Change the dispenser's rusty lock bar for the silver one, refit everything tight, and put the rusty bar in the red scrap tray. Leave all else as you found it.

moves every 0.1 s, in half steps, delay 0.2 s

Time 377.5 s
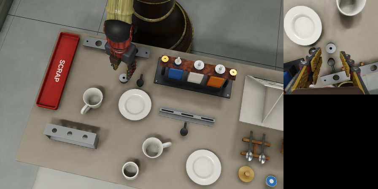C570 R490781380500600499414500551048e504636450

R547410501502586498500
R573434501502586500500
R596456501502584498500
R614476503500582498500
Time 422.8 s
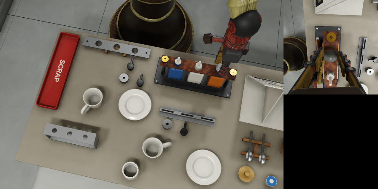C570 R576768376500600500505500400033e546633454

R499492504500384500500
R499492504500384502500
R499492504500384502500
R500494502500390500500
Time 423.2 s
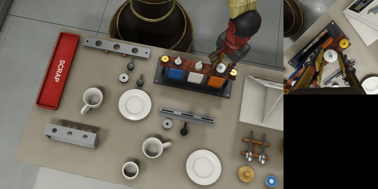C570 R576768376500600500570500429033e546633454

R500498502500410500500
R500498502500436500500
R499496504500466500500
hold
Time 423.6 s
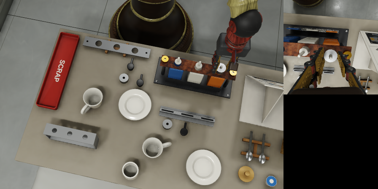C570 R576767376500600500600500497033e547633454

hold
hold
R500488502
R500478502
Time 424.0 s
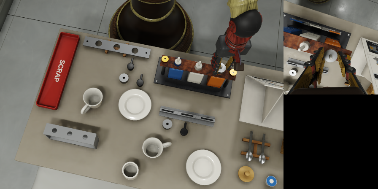C570 R576767376500600500599500512033e547633454

R499462504
R499452504
R500446502500508500500
R495452503500518500500
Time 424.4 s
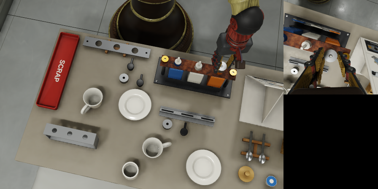C570 R576763376500600500599500512033e546631455

R482468507500526500500
R465484509500530500500
R444494513500540500500
R425496516500550500500
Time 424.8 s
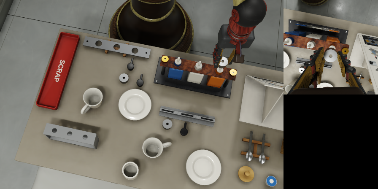C570 R574755376500600500600500498033e544627459

R407494518500562500500
R394496521500572500500
R383496523500580500500
R381498525502584502500
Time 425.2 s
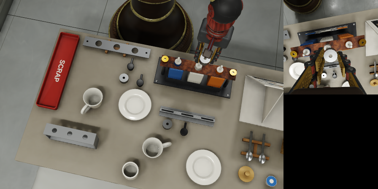C570 R555755379501600500589499453033e534622462

R379496524502584502500
R379496524502584502500
R379496524500584502500
R378498526500584502500
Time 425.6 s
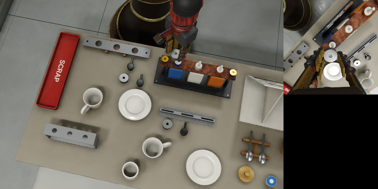C570 R533755383501600500553499415033e526620465

R379496524502582502500
R379498524502584502500
R379502523502586502500
R381510523500588502500
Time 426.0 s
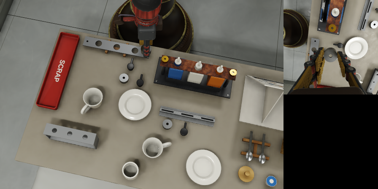C570 R508755388501600500495500400033e515618468

R396526520500590502500
R415546518502592502500
R438572512502594502500
R460592508500594502500
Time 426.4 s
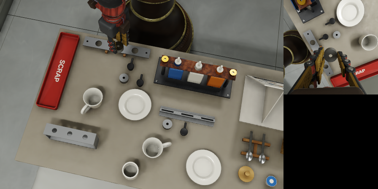C570 R485759392501600500436501423033e505619469

R478608506500590502500
R493612503500582502500
R500604502500572502500
R502588502498560502500
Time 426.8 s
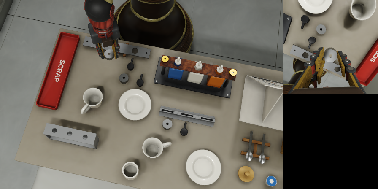C570 R477779393501600501402501479033e498628460

R502566502498544502500
R501552504498528500500
R502534500498514500500
R502522502498504500514
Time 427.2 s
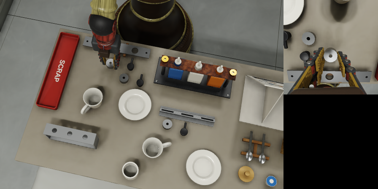C570 R477796393500600501402500518033e495639451

R500508500
hold
hold
R501498504
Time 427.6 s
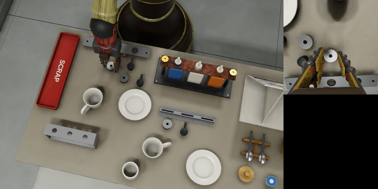C570 R477801393500600500402500521034e494643448

hold
hold
hold
R500488502
R500478502500502500500
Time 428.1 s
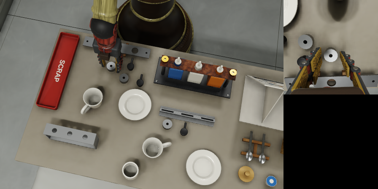C570 R478801393500600500402500521048e494643448

R500462502500510500500
R499448504500522500497
R500426502500548500497
R500412502500572500500
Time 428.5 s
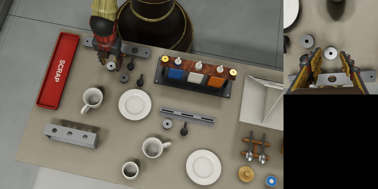C570 R478796393500600500403500526048e495641450

R504402501500590500500
R512402500500598498500
R527414497502602498496
R546432495502602498495
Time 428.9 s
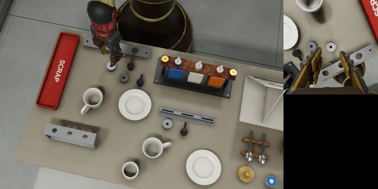C570 R479776393500600499437501578045e499628461

R569456491502602498500
R586472489500602500500
R598486489500602500500
R604492488500602498496
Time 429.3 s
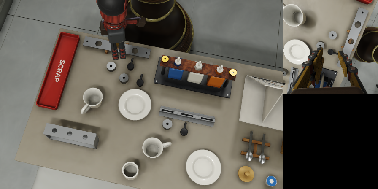C570 R489766391500600500496500600040e504623464

R606494489498602498500
R602494488498598498500
R592494490500588498500
R577494491500574498500
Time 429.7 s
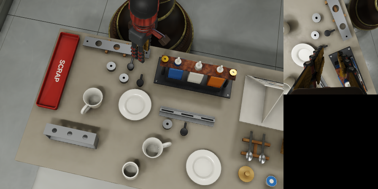C570 R511765388499600500564501577036e514622464

R558498493498558498500
R542502496498542498497
R522514500498524498500
R512524502500510500500
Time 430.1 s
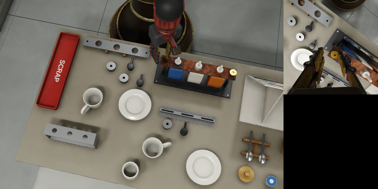C570 R526765386500600500593500538036e521623462

R504526503500504500500
R502518502500502500477
hold
R500498502
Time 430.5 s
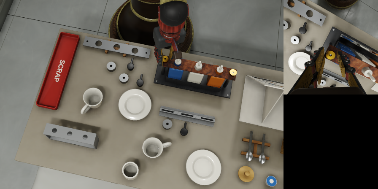C570 R528770386500600500595500530032e523625460

hold
hold
hold
hold
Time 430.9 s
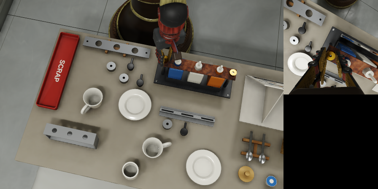C570 R528771386500600500595500530022e523626459

hold
hold
hold
R499496504498468500500
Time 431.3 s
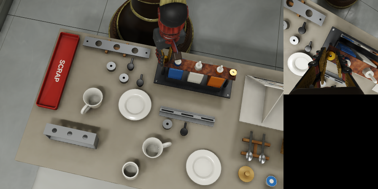C570 R528771386500600500595500530022e523626459

R499496504498432500500
R499496504500402500500
R497496504500388500500
R497496504500380500500
